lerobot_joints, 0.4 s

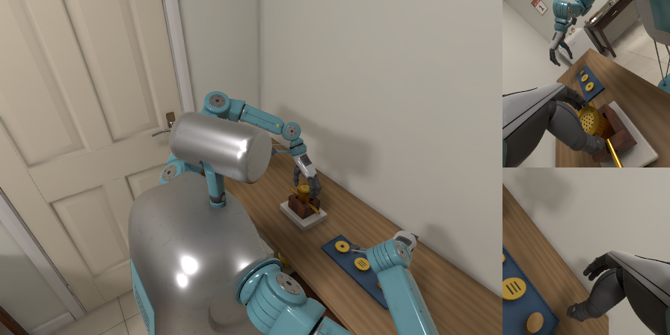R joints 66 73 -50 136 42 -67 52, 518 -273 967, 33 -2 -94, 93 18 32, 65, tips 15 7 125, 21 87 125, 4 86 125. L joints 133 36 -129 96 -32 46 121, 513 117 956, 0 0 -100, -4 100 0, 64, tips 15 -7 124, 21 -86 125, 4 -86 126. Torso joints 218. Base. Camera -109 -479 1676, 44 68 -59, 83 -56 -3
{"right_j1.pos": 66.4, "right_j2.pos": 72.9, "right_j3.pos": -49.9, "right_j4.pos": 135.7, "right_j5.pos": 41.7, "right_j6.pos": -67.3, "right_j7.pos": 52.1, "right_grip.pos": 67, "right_thumb_x.pos": 15.0, "right_thumb_y.pos": 6.9, "right_thumb_z.pos": 124.8, "right_index_x.pos": 21.3, "right_index_y.pos": 86.6, "right_index_z.pos": 125.4, "right_middle_x.pos": 3.9, "right_middle_y.pos": 86.2, "right_middle_z.pos": 125.2, "left_j1.pos": 133.1, "left_j2.pos": 35.9, "left_j3.pos": -128.6, "left_j4.pos": 95.8, "left_j5.pos": -32.3, "left_j6.pos": 45.5, "left_j7.pos": 120.8, "left_grip.pos": 66, "left_thumb_x.pos": 15.2, "left_thumb_y.pos": -7.2, "left_thumb_z.pos": 124.5, "left_index_x.pos": 21.2, "left_index_y.pos": -85.7, "left_index_z.pos": 125.5, "left_middle_x.pos": 4.0, "left_middle_y.pos": -86.2, "left_middle_z.pos": 125.8, "t1.pos": 218.3, "forward.pos": 0.0, "left.pos": 0.0, "turn_left.pos": 0.0}

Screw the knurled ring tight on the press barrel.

{"right_j1.pos": 66.4, "right_j2.pos": 72.8, "right_j3.pos": -49.9, "right_j4.pos": 135.7, "right_j5.pos": 41.7, "right_j6.pos": -67.3, "right_j7.pos": 52.1, "right_grip.pos": 67, "right_thumb_x.pos": 15.1, "right_thumb_y.pos": 7.0, "right_thumb_z.pos": 124.7, "right_index_x.pos": 21.2, "right_index_y.pos": 86.3, "right_index_z.pos": 125.5, "right_middle_x.pos": 4.0, "right_middle_y.pos": 85.6, "right_middle_z.pos": 125.2, "left_j1.pos": 132.1, "left_j2.pos": 35.8, "left_j3.pos": -127.7, "left_j4.pos": 94.8, "left_j5.pos": -32.1, "left_j6.pos": 47.1, "left_j7.pos": 118.7, "left_grip.pos": 51, "left_thumb_x.pos": 15.3, "left_thumb_y.pos": -15.4, "left_thumb_z.pos": 124.5, "left_index_x.pos": 21.2, "left_index_y.pos": -79.7, "left_index_z.pos": 125.5, "left_middle_x.pos": 4.0, "left_middle_y.pos": -79.2, "left_middle_z.pos": 125.8, "t1.pos": 218.3, "forward.pos": -0.1, "left.pos": -0.1, "turn_left.pos": 0.0}
